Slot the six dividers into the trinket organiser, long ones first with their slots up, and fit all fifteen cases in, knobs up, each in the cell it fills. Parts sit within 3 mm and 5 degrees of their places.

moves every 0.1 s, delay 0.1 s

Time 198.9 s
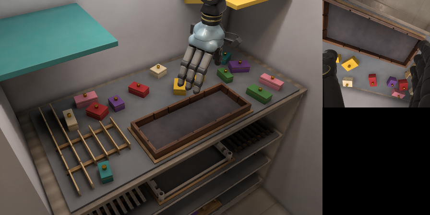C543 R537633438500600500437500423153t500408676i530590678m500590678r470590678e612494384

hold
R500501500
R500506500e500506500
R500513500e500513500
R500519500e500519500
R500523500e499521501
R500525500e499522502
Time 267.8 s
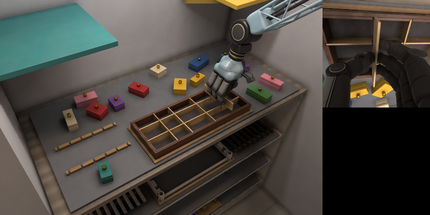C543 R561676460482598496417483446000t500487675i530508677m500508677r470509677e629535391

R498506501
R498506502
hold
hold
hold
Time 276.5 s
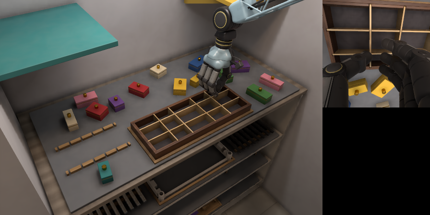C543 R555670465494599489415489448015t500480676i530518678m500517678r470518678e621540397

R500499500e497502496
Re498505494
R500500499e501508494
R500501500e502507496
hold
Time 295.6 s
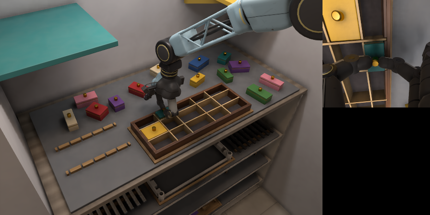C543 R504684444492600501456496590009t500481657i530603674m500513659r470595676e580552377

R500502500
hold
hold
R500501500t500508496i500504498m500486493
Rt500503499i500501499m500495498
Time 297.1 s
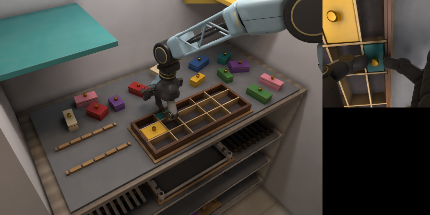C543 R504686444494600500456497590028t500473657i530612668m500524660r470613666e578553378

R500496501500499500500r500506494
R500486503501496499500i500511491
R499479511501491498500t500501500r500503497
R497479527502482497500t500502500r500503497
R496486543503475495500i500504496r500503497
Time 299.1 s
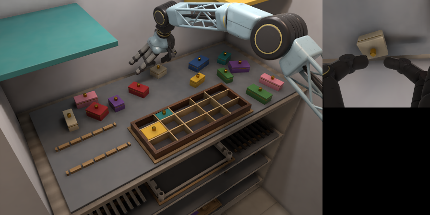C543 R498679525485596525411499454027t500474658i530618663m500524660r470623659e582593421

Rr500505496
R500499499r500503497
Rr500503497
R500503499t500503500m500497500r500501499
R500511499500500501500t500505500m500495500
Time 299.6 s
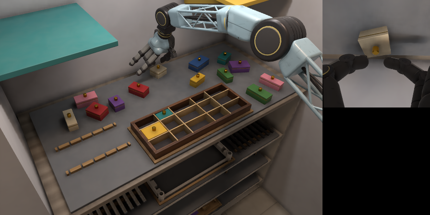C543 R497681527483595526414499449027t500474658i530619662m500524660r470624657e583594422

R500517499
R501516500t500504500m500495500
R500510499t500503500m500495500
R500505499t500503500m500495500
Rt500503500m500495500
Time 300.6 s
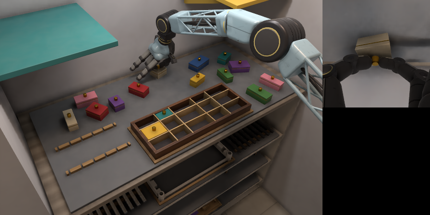C543 R497688527482595526414498448010t500480657i530619662m500514659r470621660e583596423

R500500500t500505499i500491506m500493497r500492506
R501498498500501500500t500504499r500492506
R503491494500504500500r500492506
R505484489500510500500r500492505
R507479484499518500500t500505498i500505497m500492496r500493505
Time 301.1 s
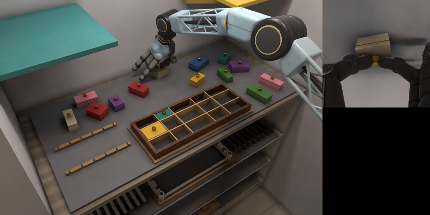C543 R498686525483595526412498452010t500481657i530603673m500514660r470611668e583594422

R507479481499525500500t500506497m500490494r500496502
R506479480499528500500t500508496m500488493r500497502
R504479478499529500500m500486492r500501499
R503481476498529499500t500509495m500484491
R503484474498529499500t500510495m500483490
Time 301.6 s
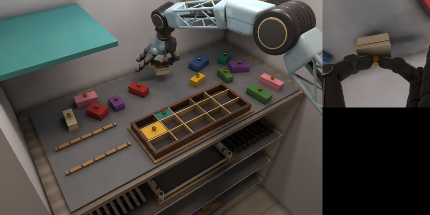C543 R502675514496595530400496498009t500481657i530608670m500513659r470602674e578581410

R502488473499529500500m500483490
R502492472499528500500
R503495471499528500500
R503497470499529500500
R503497470499529501500
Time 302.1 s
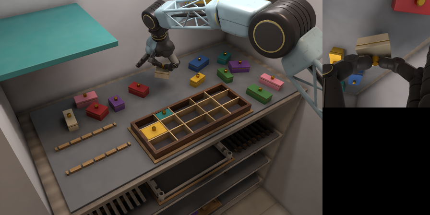C543 R503670500510596526413495550009t500481657i530608670m500513659r470603674e571575398

R502499471499528501500
R503500471499529501500
R503500470499529501500
R503499470499528501500
R503499471499528501500
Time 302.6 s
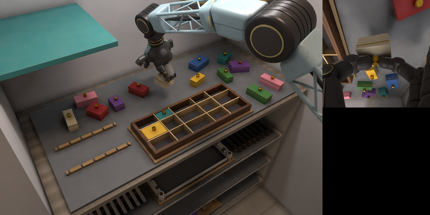C543 R505669483519597517452494587009t500481657i530608670m500513659r470603674e566571389

R502500471500529501500
R503500471500529500500
R504500470500528501500
R504500471500528501500
R504499471500529501500
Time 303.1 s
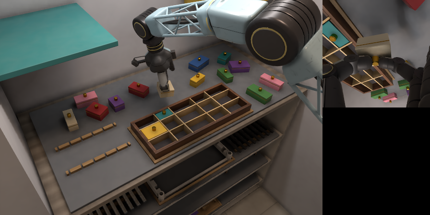C543 R507670467523597506503493600009t500481657i530608670m500513659r470603674e564568381

R503499471500529501500
R504500471500529500500
R504499470501528500500
R505500471501528501500
R505500470501528501500
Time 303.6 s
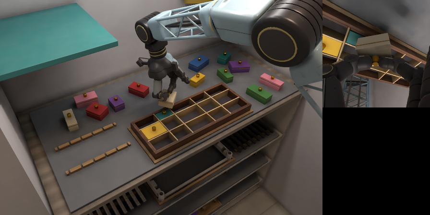C543 R508669451521598495554492584009t500481657i530608670m500513659r470603674e564562372

R505502471501529500500
R504504471501529500500
R505506472501528500500
R505507476501525500500
R503510483500520500500
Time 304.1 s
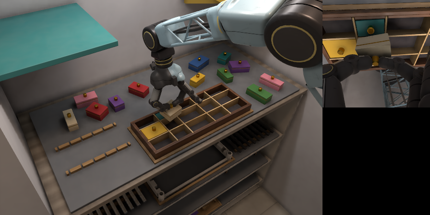C543 R511672435515598488589491544009t500481657i530608670m500513659r470603674e565556362

R501510491500513500500
R501506497500506500500
Rt500509496
Rt500506498i500499500m500489494r500504497
Rt500503499m500492496
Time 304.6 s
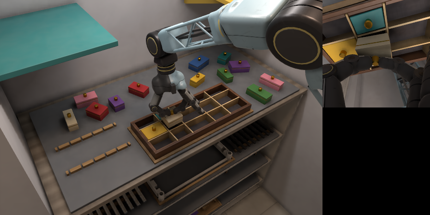C543 R511675432513598486595491528009t500481657i530608670m500513659r470603674e565555359

Rr500505497
R502500500500498500500i500496502
R502502500501497499500t500504498i500494503
R501504500
R500505498i500494503
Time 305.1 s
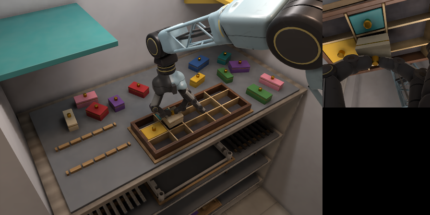C543 R512676432514598487595490531010t500480657i530602673m500513660r470607671e565555359

R500503497i500495503
R500503497499500501500
R499507500495500501500
R500511504492500501500
R501516506491500502500
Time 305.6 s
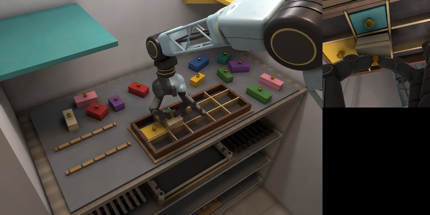C543 R512679431514598482595493532010t500480657i530597676m500513660r470607671e564556360

R501516505491500502500
R501514503494500501500
R501510502
R500504500
hold
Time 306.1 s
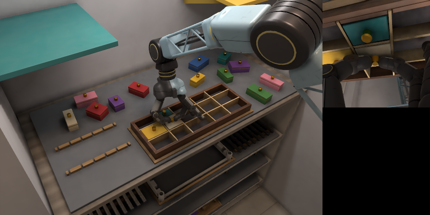C543 R512686432512595473595497532010t500480657i530597676m500513660r470607671e562562369

hold
hold
R500500500499500500500t500503499m500495497
R500501500t500501500m500499500
Rt500499500m500501500
hold
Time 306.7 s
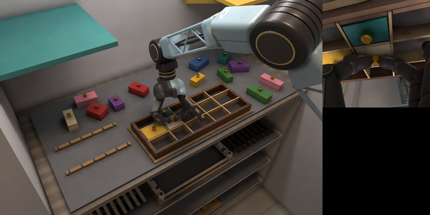C543 R512686433512595472595498532011t500480658i530597676m500514660r470607671e562563370

Rt500499500
Rt500498500m500501500
Rt500495500m500504500
Rt500491501i500513493m500510499r500508494
Ri500520488m500508500r500511492
Rt500494501i500519488r500509493
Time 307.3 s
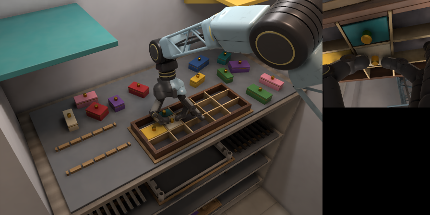C543 R512686433512595472595498532024t500474658i530603673m500521660r470610669e562563370

R500501500t500496501
R500497500500499500500i500506495r500506495
R501487501500497500500i500505496r500508493
R503478509500491500500t500501500i500505496r500507494
R510478525500482500500t500503500i500505496
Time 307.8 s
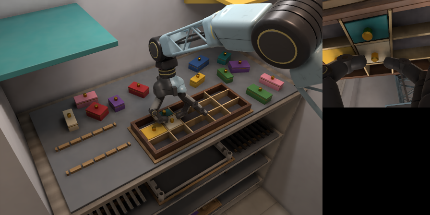C543 R512682433513595472593498536031t500470658i530618663m500524660r470621660e563562370

R515484539500474500500t500504499i500505495
R519492546500471500500t500503500i500504496r500501499
R520497547500471500500i500504496
R520500548500471500500t500501500
R520500548500471500500
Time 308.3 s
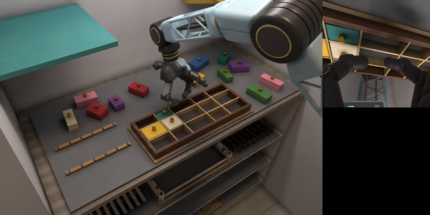C543 R521676455524595481566498576028t500473658i530620661m500524660r470624657e565565379

R520501548500471500500
R520501548500471500500
R521500548501471500500
R521500547501471500500i500505496
R521500547501471500500
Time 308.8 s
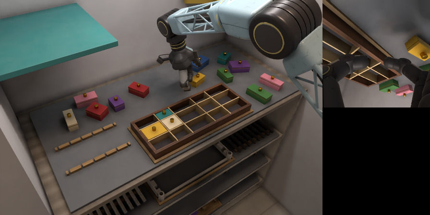C543 R533677481530595496517499599027t500474658i530621660m500524660r470624657e569570391

R520501548501471500500
R520503546501471500500i500501499
R518506541501474500500
R514510531501479500500
R508510519501486500500
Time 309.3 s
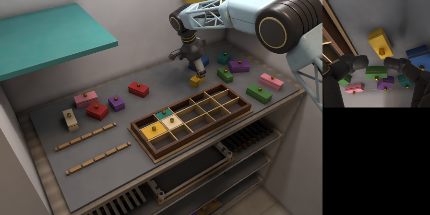C543 R543678505529595511466499594027t500474658i530625657m500524660r470624657e576573402

R503506507
R500502501500498501500
hold
hold
R500509499501501500500t500503500m500497500
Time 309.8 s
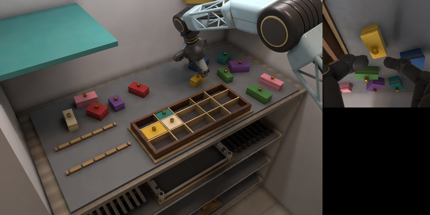C543 R545681509527595514457499590027t500474658i530625657m500524660r470624657e578574404

R500517499t500505500m500495500
R500518499
R500513499t500504500m500495500
R500507499t500503500m500495500
Rt500503500m500495500
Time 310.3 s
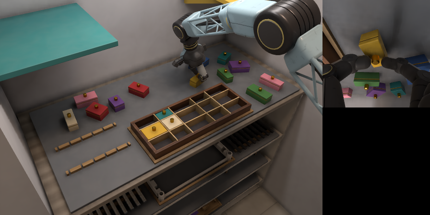C543 R545688509527595515458498591017t500479658i530625657m500518660r470624657e576576405

Rt500503500m500495500
Rt500498500m500499500
Rt500502498i500497502m500493496r500497502
Rt500507496i500494505m500487492r500493506
Rt500510495i500493506m500483490r500492506
Rt500508496i500492506m500486492r500492506
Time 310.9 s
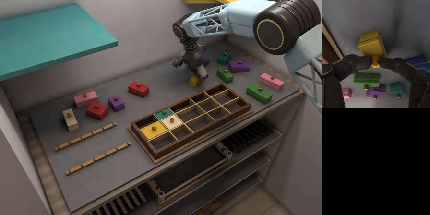C543 R545688509527595515458498591011t500480657i530622659m500514659r470622659e576576405

R500499500t500506498i500492506m500491496r500492506
R500489499t500504499i500492506m500493497r500492505
R500477495i500492505r500492505
R500468480i500492505r500492505
R499469465501501500500i500492505r500492505
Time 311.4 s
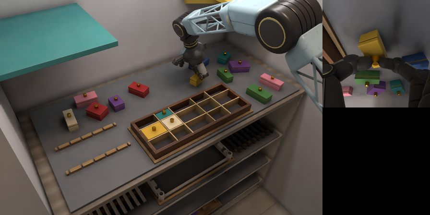C543 R545683508527595515458498591010t500481657i530611668m500514660r470609668e577574403

R498477452504505501500t500505498i500492505m500491496r500492504
R498488446507510502500t500506497i500492505m500489494r500492504
R499496444509513502500t500507497i500494503m500488493r500493504
R498499446509514502500t500508496m500486492r500495503
R498502456508512502500t500509496m500484491
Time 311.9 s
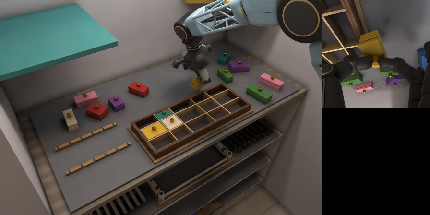C543 R544674483526594521470488594010t500481657i530599675m500514660r470598674e579555381

R499503468506508501500t500510495i500498501m500483490
R500502483503505500500i500497501
Rt500511495m500482490
Rt500510496m500484492r500499500
Rt500506498i500499500m500489495r500498501
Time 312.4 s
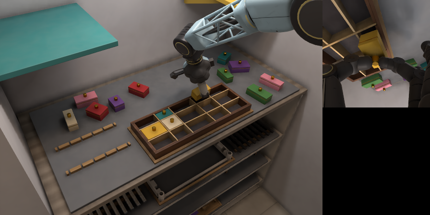C543 R543674469528592526483478596009t500481657i530595676m500513659r470595676e578549368

Rt500504499m500491496
R502502499
R503504498501501501500t500505498r500501500
R502505498i500501500
R500505499
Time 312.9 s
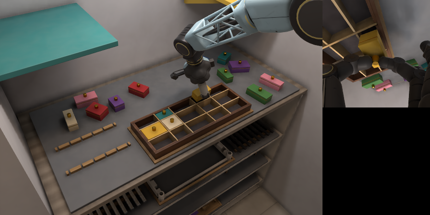C543 R544676469528593526484478596010t500481658i530593677m500514660r470594677e578549368

R500505498
R500504497
R499505499495500500500
R499509503490500499500
R500515507488500499500m500490494
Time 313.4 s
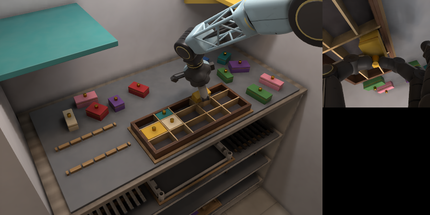C543 R544678467527593524484480597010t500481658i530595676m500514660r470595677e577550370

R499517506489500499500m500491495
R499515504492500499500
R500511503496500500500
R500506500
hold
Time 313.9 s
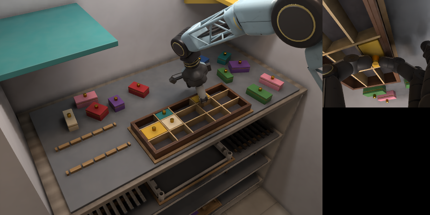C543 R543686470529595509484496599010t500481658i530595676m500514660r470595677e575557381

Rm500490494
Rt500507497m500488493
Rt500505498m500490495
Rt500502499m500496498
R500502500t500499500m500500501
Rm500501500
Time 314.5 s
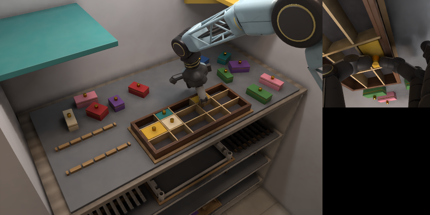C543 R543686470529595509484496599010t500481657i530595676m500515660r470595677e575557381

Rt500498500m500501500
Rm500501500
Rt500496500m500503500
Rt500492501i500510495m500509500r500510495
Rt500490501i500517491m500511500r500517491
Rt500489503i500520488m500511501r500517490
Ri500516489r500514491
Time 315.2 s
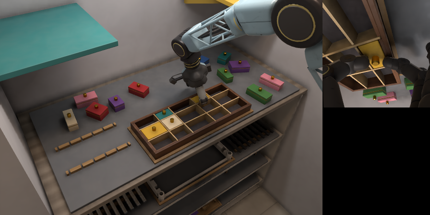C543 R543686470529595509484496599026t500474656i530606671m500524660r470607671e575558381

R502498500499501500500t500493502i500514490m500503500r500510492
R505490501499503501500t500494503i500510492m500498500r500510492
R513483505500506504500t500497502m500496500r500508493
R531482510500513508500t500504500r500506495
R547487516499519512500t500507499
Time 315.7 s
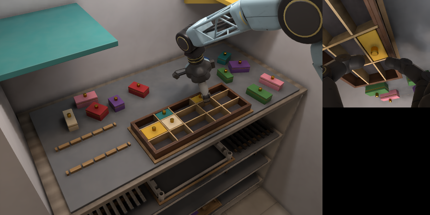C543 R547681471525597506491496599036t500467659i530623658m500525660r470622659e578555381

R554493521500521514500i500501499
R554496523501522514500
R552498525502522514500
R550499529503522514500
R546499533505522513500
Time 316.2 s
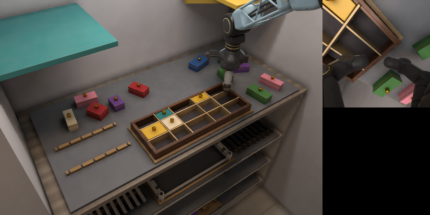C543 R575679483502600503531497595028t500473658i530624657m500524660r470624657e598547387

R541500537506522513500
R536500541507521512500
R533501545508521512500
R526501547509522511500
R522501549510522510500
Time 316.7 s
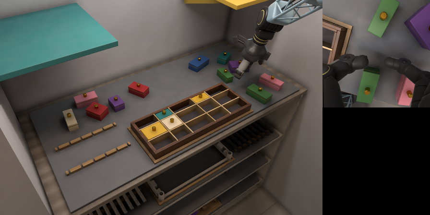C543 R595679505483597517567498575028t500473658i530624657m500524660r470624657e613546396

R518502550511521509500
R514503546511520508500
R510504537510516506500
R505504525507511504500
R502502512504505501500
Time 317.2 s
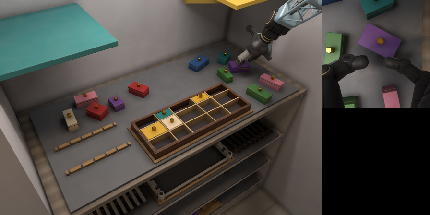C543 R603680528480589540588499547028t500473658i530624657m500524660r470624657e618552405

R499501503502502500500
hold
hold
R499500500
hold
R499500500
